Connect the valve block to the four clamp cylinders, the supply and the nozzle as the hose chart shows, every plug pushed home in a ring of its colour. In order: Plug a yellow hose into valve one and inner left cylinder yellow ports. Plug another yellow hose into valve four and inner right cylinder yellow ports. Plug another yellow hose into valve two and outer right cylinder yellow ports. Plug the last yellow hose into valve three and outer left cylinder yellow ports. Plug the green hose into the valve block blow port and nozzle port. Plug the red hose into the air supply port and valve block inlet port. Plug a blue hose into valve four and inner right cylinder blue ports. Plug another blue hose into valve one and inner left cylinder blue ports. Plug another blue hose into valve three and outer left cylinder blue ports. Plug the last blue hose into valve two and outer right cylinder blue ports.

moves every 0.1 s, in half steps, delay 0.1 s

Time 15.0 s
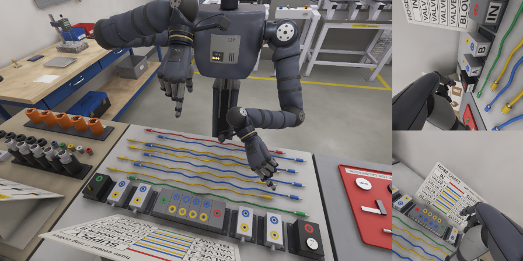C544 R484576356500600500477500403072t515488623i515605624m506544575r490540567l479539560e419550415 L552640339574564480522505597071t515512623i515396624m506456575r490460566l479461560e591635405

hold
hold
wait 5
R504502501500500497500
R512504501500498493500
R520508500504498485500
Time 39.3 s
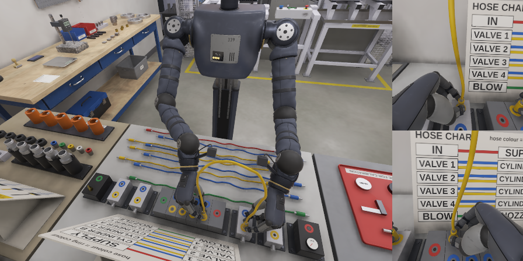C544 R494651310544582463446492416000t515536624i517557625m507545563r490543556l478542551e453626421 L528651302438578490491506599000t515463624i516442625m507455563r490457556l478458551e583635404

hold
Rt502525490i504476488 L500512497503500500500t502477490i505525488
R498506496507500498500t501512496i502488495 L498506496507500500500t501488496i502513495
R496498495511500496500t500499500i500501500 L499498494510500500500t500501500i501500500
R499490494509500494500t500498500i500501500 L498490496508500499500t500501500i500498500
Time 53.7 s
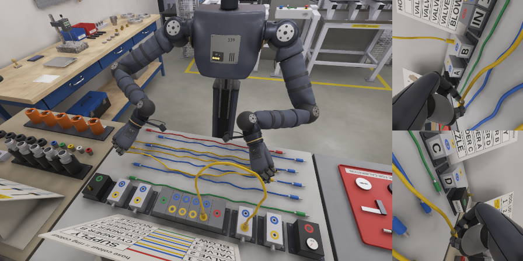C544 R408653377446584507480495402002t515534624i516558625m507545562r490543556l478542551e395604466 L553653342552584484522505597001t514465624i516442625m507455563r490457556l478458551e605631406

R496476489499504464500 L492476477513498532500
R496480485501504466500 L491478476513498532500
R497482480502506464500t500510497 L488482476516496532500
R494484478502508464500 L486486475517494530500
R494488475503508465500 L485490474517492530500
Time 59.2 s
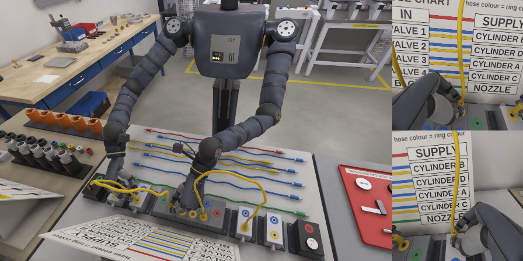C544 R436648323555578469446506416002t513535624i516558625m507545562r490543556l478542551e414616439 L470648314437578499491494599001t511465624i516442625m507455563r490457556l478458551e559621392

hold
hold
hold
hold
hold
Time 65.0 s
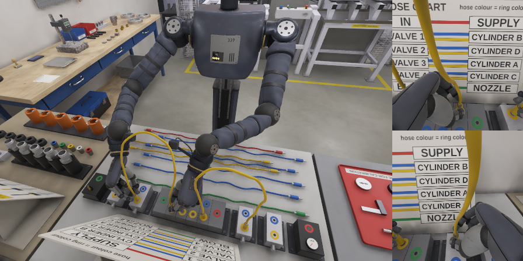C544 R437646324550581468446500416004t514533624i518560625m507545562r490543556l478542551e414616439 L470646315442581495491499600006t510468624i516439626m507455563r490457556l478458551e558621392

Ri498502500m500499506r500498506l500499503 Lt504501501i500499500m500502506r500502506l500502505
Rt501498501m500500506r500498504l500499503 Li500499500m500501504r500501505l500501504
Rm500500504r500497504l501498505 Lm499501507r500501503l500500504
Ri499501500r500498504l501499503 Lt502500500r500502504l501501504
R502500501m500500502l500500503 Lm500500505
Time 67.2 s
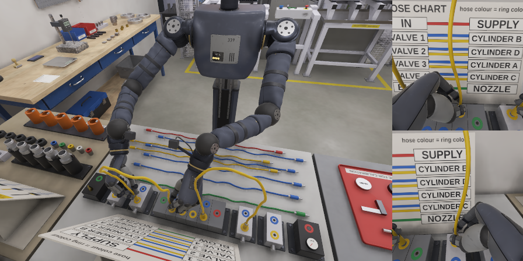C544 R436646324550581468446500416000t515538625i516557627m506544574r490540566l479539559e413616439 L470646315441581495491499600000t515464625i516445627m506457574r490460566l479461560e558621392

R498516499495500504500t500514495i502484495m500500498r500500498l500500499 L503514500493500500500t501486495i503515494m500500497r500500497l500500497
Rt502524491i504477491m500500497r500500497l500500497 L503514500t501484495i503516494l501500497
R500516500t502528489i505476489m500500497 Lt501483494i503518493m500500497r500500497
Rm500500497r500500497l500500497 Lt501481493i502520492m500500497r500500497l501499497
Rm500500497r500500497 Lt501479492i503522491m500500497
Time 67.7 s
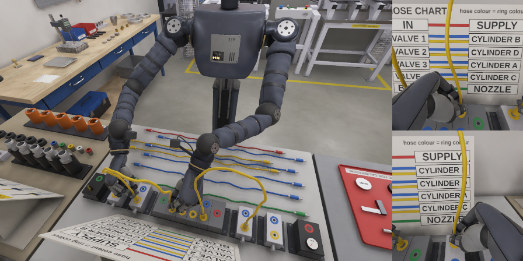C544 R436646324548580465446496416000t516538625i516553626m506544571r491540563l479539556e414617440 L470647315441580492491503600000t516463625i517447626m506457570r490460562l479461556e559622393

Rm500500497l501501498 Lt501477490i503524489m500500497r500500497l500500498
R500514500502500501500m500500497r499500497l501501498 Lm500500497r500500497l500500498
Ri505476489m500500497l500501498 Lm500500497l500500498
Rm500500497r500501497l500500498 Lm500500497r500499498l500499498
R500516500m500500497l500500498 L501514498500500497500t501476491m500499498
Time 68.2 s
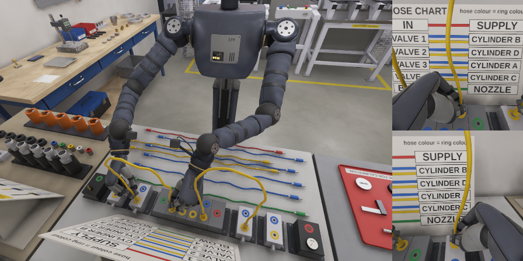C544 R436646324548580465446496416000t516538625i516553626m507544566r490540559l479541553e414617440 L470647315441580492491503600000t516464625i518448626m506457565r491460558l479460553e559622393

R500524500498500503500r500501498l500501498 L501520498497500498500e506504502
R499532502494500505500m500501498r499501499 L500530500491498498500m500499499r499499499l500499499e507510508
R499540502492500507500r499501499 L501538498488498496500e506516512
R499548502494500508500r500502499 L501546498489500494500
R500548500498500506500 L500546497495500496500r500498499
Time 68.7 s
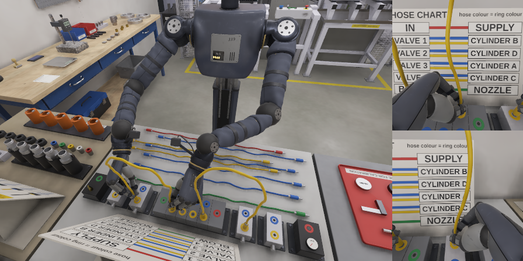C544 R436647324545579459446487417000t516539625i516554626m507545563r490542556l478542551e414620443 L470647316441579485491512599000t517463625i518448626m506455563r490459556l478459551e560624394

R500546497 L500544497
L499544492504498495500
R498544493 L498542489
R493536492 L501534488
R491536496 L506534489
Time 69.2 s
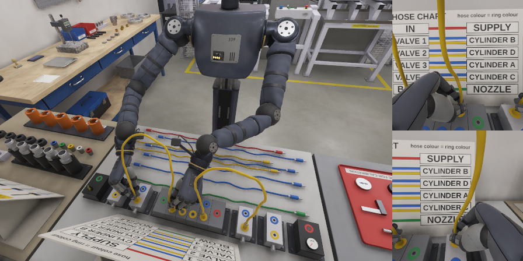C544 R437648324544579457446485417000t517539625i516554626m507545563r490543556l478542551e415621443 L469649316441579483491515599000t517462624i518448626m506455563r490457556l478459551e560624395

R490536497 L507534490
R490534500 L510532493
R491526498511502498500 L507526490508498496500
R492518497515502496500 L504516491514498495500
R495514496512500497500 L502512491514498495500
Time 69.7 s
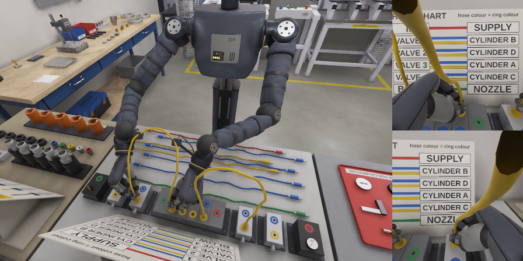C544 R437648324546580460446489417000t517539625i516554626m507545563r490543556l478542551e414620442 L470649316441580486491510599000t517462624i518448626m506455563r490457556l478459551e560624394

R495512496510500497500 L503510492510500497500
L504510495
R496512499 L504510495
hold
hold
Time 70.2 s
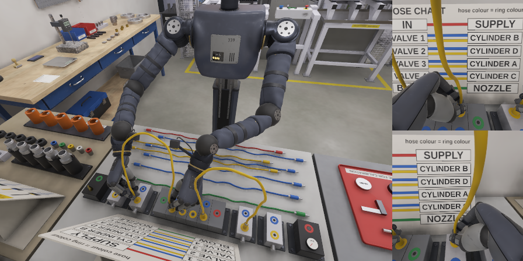C544 R437648324547580463446493416000t517539625i516554626m507545563r490543556l478542551e414619441 L470648315441580490491507599000t517462625i518448626m506455563r490457556l478459551e560623393

hold
hold
hold
hold
hold
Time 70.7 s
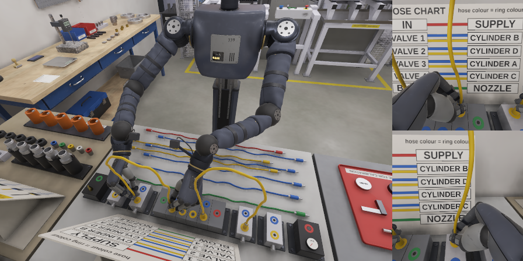C544 R437648324547580463446493416000t517539625i516554626m507545563r490543556l478542551e414619441 L470648315442580489491507599000t517462625i518448626m506455563r490457556l478459551e560623393

hold
hold
hold
hold
hold
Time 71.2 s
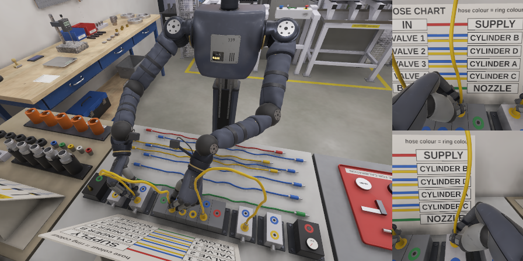C544 R437648324547580463446493416000t517539625i516554626m507545563r490543556l478542551e414619441 L470648315442580489491507599000t517462625i518448626m506455563r490457556l478459551e560623393

R496506499t500523491i504478490e494494501 L504506495t500480492i502521491r500500501
R494498501t499511495i502489495m500499504r500500503l500499501 L507498498501498498500t499490496i500509496m500501504r500502503l501501502
R483486510t498496499i499505499m500500507r500497505l501498506 L521486498t498503499i498492500m500501509r500501505l501502506
R471472526t498490499i498511499m500499510r500498509l501498505 L537474507t498508500i498487500m500499508r500502505l500501505
R475468561t498490500i499511500l500499506 L549470541t498508500i498487499m500500503l500501503
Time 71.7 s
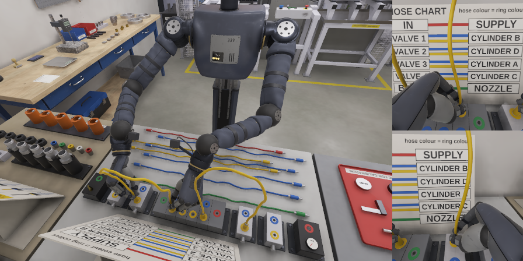C544 R433646326547581464446494416001t516535624i516558625m507544570r490540562l479540555e411617444 L473646315442581489490506599002t516466624i516442626m506456571r490459561l479460556e563624393

R496476592500500503500i499507500r500500504 L545476581500502497500i499493499m500500502r500500502l500500502e560534523
R514486602507498510500t500498500r500500502l500500502 L536486599501502488500t500502500i499498500m500500502r500500502e549530524
R523494600514496518500l501500501 L529494599502504477500m500500502r500500502l500500502
R517498585516494525500 L537500580504504468500m500500502r500500502l500500502
R504500568519492529500l500500501 L553500557503506465500i500501500r500500502
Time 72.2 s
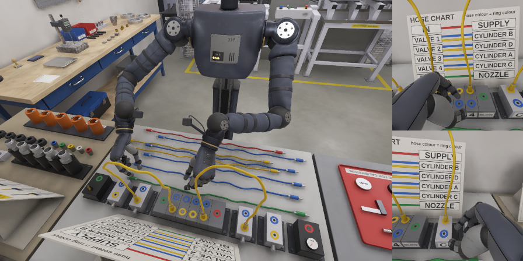C544 R435642349539587469447493415010t515529624i515565625m507544574r490541566l479539559e401614461 L483642337452587491493507600011t515471624i515434626m506456573r490459564l478461558e575630398

R491500543519492532500 L564498525505506464500
R482498521521494533500 L570498500503506462500
R477498510521494533500 L570498487501506461500e530470470
R476500509519492532500 L571500485501506461500r500500501
R475500514518492533500 L572500494501506461500
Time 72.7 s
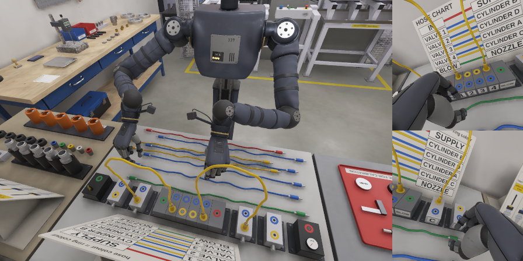C544 R430642359512598487455494411010t515529624i515565625m507544574r490541566l478539560e399609458 L502642340484598494500506600011t515471624i515435625m506456574r490459565l478461559e583625393

R476498522515494534500 L573498502500506463500
R482500531515494534500 L576500509499506464500
R483502537515494534500e491482498 L576504515499506464500
R483508540515494534500 L579508521499506462500
R482514544514494535500 L578512526499506462500
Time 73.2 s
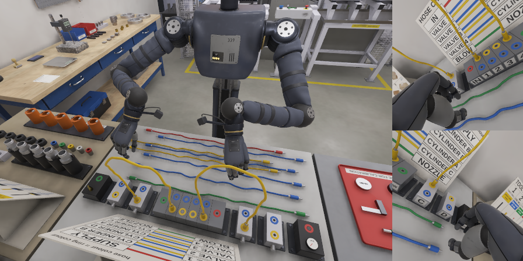C544 R423642367481598501462494408010t515529624i515565625m507544574r490541566l478539560e397605457 L524643342518598493508506600011t515471624i515435625m506456575r490459566l478460559e593621391

R484520548514494535500 L580518530497506463500e549486504
R485522551512494534500 L581522533497504463500
R485526551512494534500 L582526531495504464500
R485528551512492534500 L582528531495506464500
R484530548512492534500 L580528530495506464500
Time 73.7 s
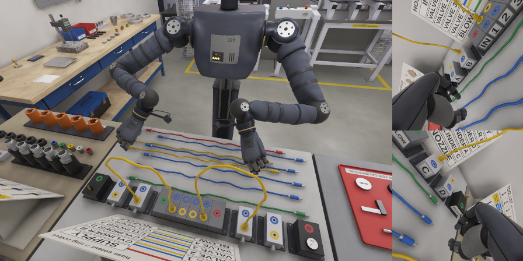C544 R417649382448584511471494404010t515529624i515565625m507544574r490541566l478539560e396605461 L550649351552584487516506599011t515471624i515435625m506456575r490459566l478460559e608618394

R484528545511494536500 L576528529495506464500
R489526539509496532500 L558526526497504468500
R495522531508496526500 L538522523498504473500
R501522526506496519500 L520520523497504480500e502534534
R505520524503498512500 L512518524497502488500e496552549
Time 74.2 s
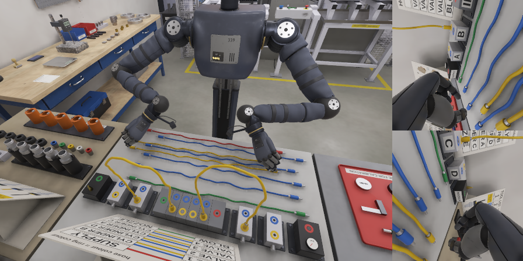C544 R414654391428568514477495403010t515529624i515565625m507544574r490541566l478539560e397608464 L564654357571568481522505597011t515471624i515435625m506456575r490459566l478460559e615620400

R504510515502500507500 L506512519498500493500e495536534
L502502507
R501502498500500500500
hold
hold
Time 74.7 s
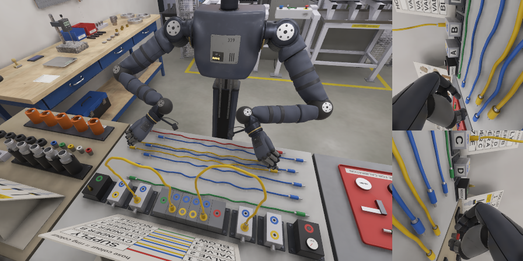C544 R414656394425564514477495403010t515529624i515565625m507544574r490541566l478539560e398609464 L565656360574564480522505597011t515471624i515435625m506456575r490459566l478460559e615625405

hold
L499500502
L497500500
hold
hold
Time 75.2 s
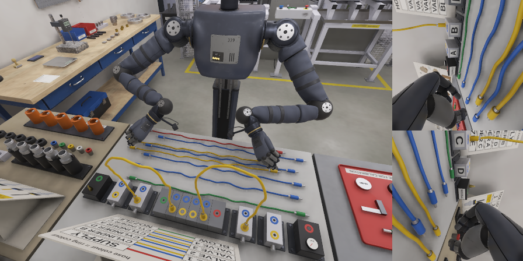C544 R414656394425564514477495403010t515529624i515565625m507544574r490541566l478539560e398609464 L565656360574564480522505597011t515471624i515435625m506456575r490459566l478460559e614625404

L500500500
hold
R499510502500498500500 L500512500t500497499i500503499
R497528500500496500500 L501530498500502500500t500491498i501509498m500500498r500500498l501500499
R497542500500496500500 L501542498t500497499i500503499m500500499r500501500l501500500
R497542500 L501544498t501492498i501508498m500500498r500500498l500500499
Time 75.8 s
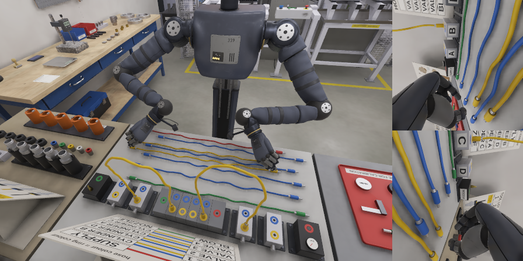C544 R414660394424564513479495402010t515529624i515565625m507544574r490541566l478539560e398610465 L565660359574564479523505597003t515466623i516441624m506456573r490459565l479461559e614626406

R499536502500498500500 L500538500t500504501i499496501m500500501r500500501l500500501
R500524500e504504498 L500526500t500498500i500502500m500501500r500500499l500501500
R500514500e501500496 L502516501t499505502i499495502m500500501r500500501l500500501
hold
Lt502504502i500496501
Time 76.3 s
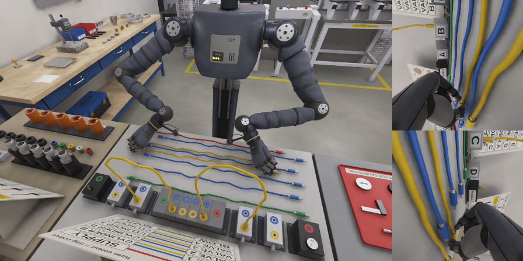C544 R413667394424564512480495402010t514529624i515565625m507544574r490541566l478539560e399612465 L565667359574564479523505597003t513466623i515439625m506456574r490460565l479461559e614628408

L503504500t503505501i500499500
Lt504505501
Lt504505501
Rt502499501 Lt505513501i500493500
Lt506516501i500492500
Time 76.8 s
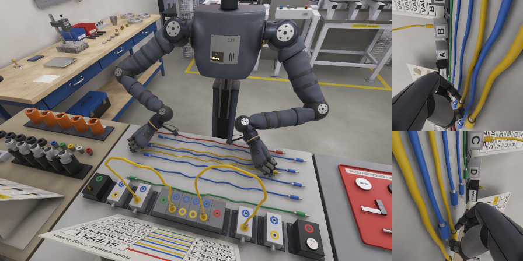C544 R413667394424564512480495402010t514529624i515565625m507544574r490541566l478539560e399612465 L565667359574564479523505597007t512469624i516436626m506456574r490460566l479461560e614628407

Lt506516501
R500502500 Lt507513501
hold
Rt503499500 Lt508508501
hold
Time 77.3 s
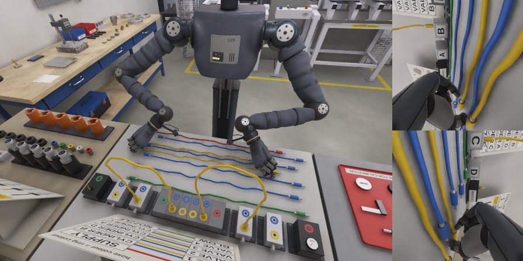C544 R414667394424564512480495402010t514529625i515565625m507544574r490541566l478539560e399612465 L565667359574564479523505597021t513479624i516430626m506456574r490460566l479461560e614628407

Lt509506501
Lt509505501
hold
Rt504499500 L502500504t510504501
L502490504t510503501
L500488503
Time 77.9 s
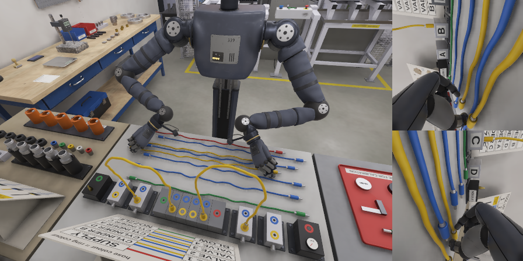C544 R413667394424564512480495402010t514529624i515565625m507544574r490541566l478539560e399612465 L565666359574564479523505597023t517481625i516430626m506456574r490460566l479461560e614627407

Rt504499501 Lt506501500
L500498500t502499500
Lt500498500
Lt499497500
Rt505499500 Lt496497500
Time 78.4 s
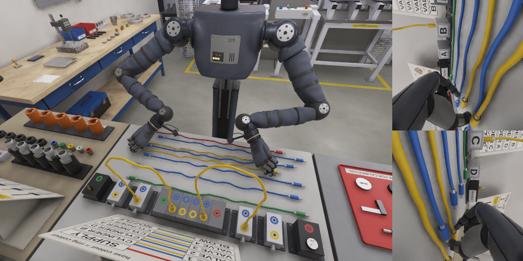C544 R413667394424564512480495402010t514529625i515565625m507544574r490541566l478539560e399612465 L565665359574564479523505597021t520480625i516430626m506456574r490460566l479461560e614627407

Lt495495500i500505500
Lt496494500
Lt498493500i500506500
Lt499493500i500504500
Lt499493498i500506498l500500499
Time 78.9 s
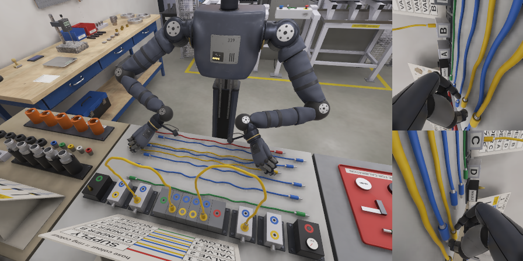C544 R413667394424564512480495402010t515529624i515565625m507544574r490541566l478539560e399612465 L565665359574564479523505597010t516471625i516436626m506456574r490460566l479461560e614627407

Lt499498500i499501500l501500500
hold
Lt500501500
hold
L500504500
L500510500
Rt505500501 L500512500
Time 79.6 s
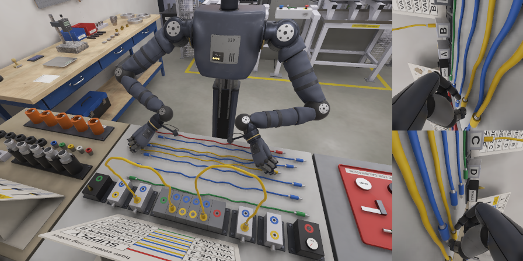C544 R413667394424564512480495402010t515529624i515565625m507544574r490541566l478539560e399612465 L565666359574564479523505597007t515469624i515437626m507456574r490460566l479461560e614628407

L498512499
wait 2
Rt505499500 L500502500
hold
Rt505495500i500504501 Lt502500501
Rt505493500 Lt503501501
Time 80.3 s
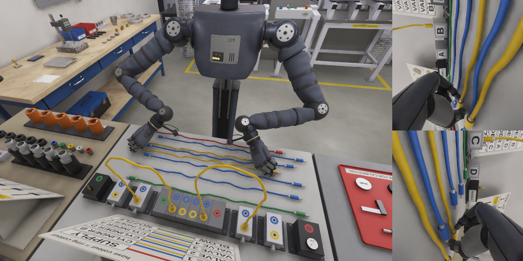C544 R413667394424564512480495402012t515528624i515567626m507544574r490541566l478539560e399612465 L565667359574564479523505597007t513468624i515437626m506456574r490460566l479461560e614628408

Rt505493500i500504500
Rt505493500
Rt505494500
Lt504501500
hold
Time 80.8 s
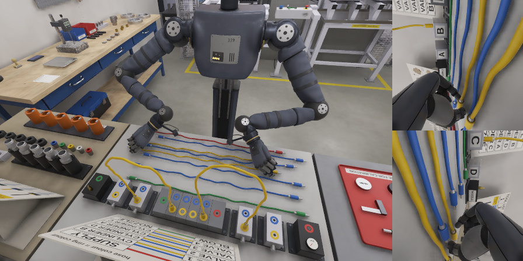C544 R413667393424564512480495402018t515523624i515570625m507544574r490541566l478539560e399612465 L565667359574564479523505597007t514469624i515437626m506456574r490460566l479461560e614628408

Rt505496501
hold
Lt505501501
R502502501
R502494501
R500488500t504498501 Lt505502500
R498490499t502499501
R500494500t497503500 Lt506502500
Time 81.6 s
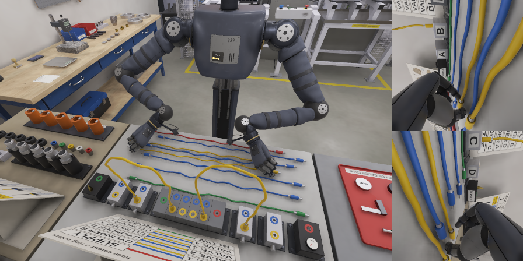C544 R414665394424564512480495402021t519521625i515570625m507544574r490541566l478539560e398611465 L565667359574564479523505597007t514469624i515437626m506456574r490460566l479461560e614628408

Rt496503500
hold
Rt498505500i500496500
Rt499504499i500497499
Rt500511498i501490498m500500498r500500498l500500498 Lt506501501
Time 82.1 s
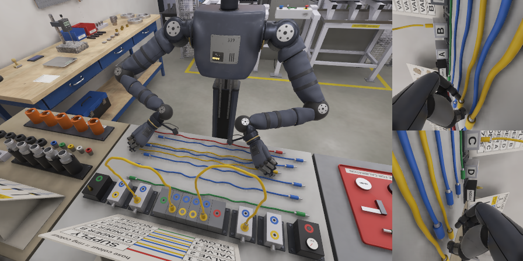C544 R414665394424564512480495402014t515526625i515567625m507543574r490541566l478539560e398611465 L565667359574564479523505597008t514469624i515437626m507456574r490460566l479461560e614628408

Rt500503499i500499500m499500500r500499500l501500500
Rt501508498i501493499m500500499r500500499l501500499
Rt500497501i499502501m500500502r500500501l500500501
Rt500503499i500496499m500500501r500500499l500500499
Rt499496501i499503501r500500501l500500501
Lt507501500
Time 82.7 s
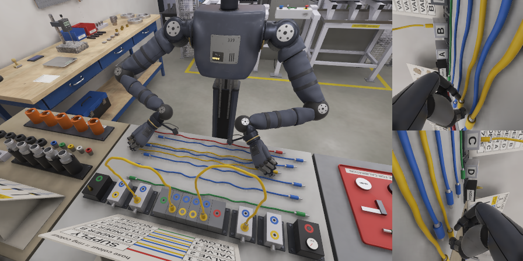C544 R414665394424564512480495402006t515531623i515563625m506543574r490540566l479539559e398611465 L565667359574564479523505597007t514469625i515437626m506456574r490460566l479461560e614628408

R500504500
R500510500
R500512500i500501500
R498510499
R500506497
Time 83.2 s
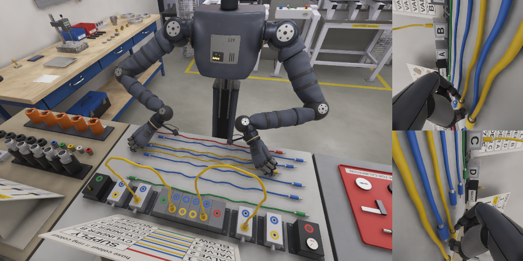C544 R413667394424564512480495402010t514529624i515564625m506543574r490540566l479539560e399612465 L565667359574564479523505597007t515469624i515437626m506456574r490460566l479461560e614628408

R501502498
hold
Rt502500500
Rt502500501
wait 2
R498502499 Lt507501501
Rt503499500
hold
Rt503499500 L500504500
hold
Rt501505500i500496500
hold
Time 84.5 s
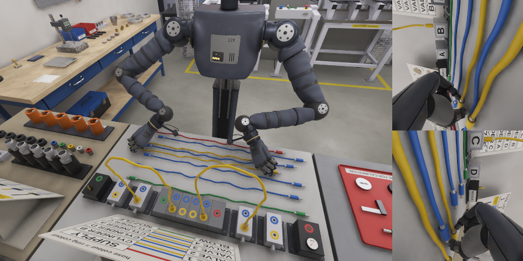C544 R414667394424564512480495402010t514529624i515564625m506543574r490540566l479539560e399612465 L565667359574564479523505597007t515469625i515437626m506456574r490460566l479461560e614628408

Rt501506500i500495500
Rt501506500i500495500 Lt507502500
Rt501506500i500495500
Rt502504499i501496499r500500499
Rt503510496i502491496m500500498r500500497l500500498
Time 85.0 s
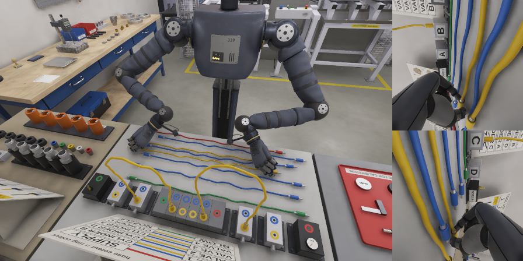C544 R414667394424564512480495402002t513535625i515560626m506543574r490540566l479539560e399612465 L565667359574564479523505597007t515469624i515437626m506456574r490460566l479461560e614628408

Rt503513495i502487495m500500497
Rt502508497i501493497m500500497r500500497l501500497
Rt502507498m500500497r500500497
Ri501493498m500500497l501501497
Rm500500497r500500497
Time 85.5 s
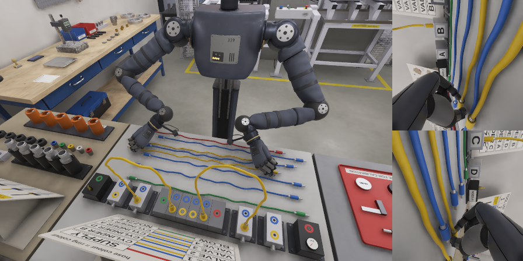C544 R413667394424564512480495402001t514535624i516559625m506544569r491540561l479540555e399612465 L565667359574564479523505597007t515469624i515437626m506456574r490460566l479461560e614628408

hold
Rm500500497r500500497l500500498 Lt507504500i500498499
hold
Li500499500
Rm500501498r499501499l500501499 Lt507504501
L499498502
L499484502
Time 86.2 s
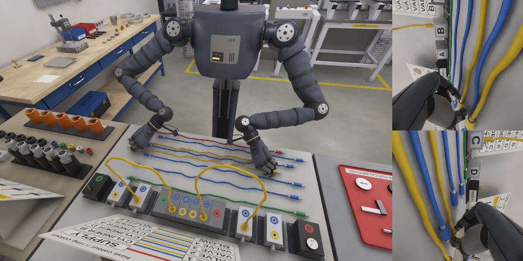C544 R413667394424564512480495402002t514535624i516559625m506545565r490541558l479541552e399612465 L565667359574564479523505597010t516471624i515435625m507456574r490460566l479461560e614628408

Rm500500499r500502499l500501499 L500470500t505503501
L501456498t499500500
L501456498t495498500
L500468500t494497500e502486487
L500482500
